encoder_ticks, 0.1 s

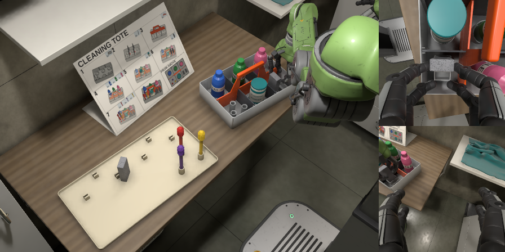R joints 79 -14 36 100 111 -145 68, 326 -489 259, 73 15 -67, 36 -92 18, 126, tips 18 -74 147, 18 74 147, -18 74 147, -18 -74 147. L joints -55 31 30 24 28 -111 -101, 412 -217 100, 6 16 -99, 98 -21 2, 37, tips 18 26 146, 18 -27 146, -18 -18 144, -18 18 144. Torso joints 838. Base. Camera -79 778 1204, 41 -43 -80, -73 -68 -1
2950,1891,2454,3187,3312,395,2823,126,18,-74,147,18,74,147,-18,74,147,-18,-74,147,1422,2401,2388,2325,2368,787,900,37,18,26,146,18,-27,146,-18,-18,144,-18,18,144,838,0,0,2048

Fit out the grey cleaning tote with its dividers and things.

2951,1889,2455,3188,3314,393,2824,126,18,-74,147,18,74,147,-18,74,147,-18,-74,147,1420,2433,2355,2308,2356,802,897,22,18,19,145,18,-18,144,-18,-18,144,-18,18,144,838,0,0,2048
